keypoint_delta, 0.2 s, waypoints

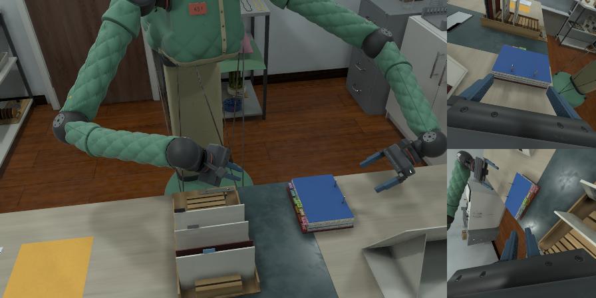R 15 782 877, 68 65 32, -31 67 -68, 16. L 454 885 964, -84 54 -10, -12 0 99, 110. Base. Camera 1012, -2 62 79, 100 3 0

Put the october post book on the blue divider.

R491474478477525503479517496 B500500500
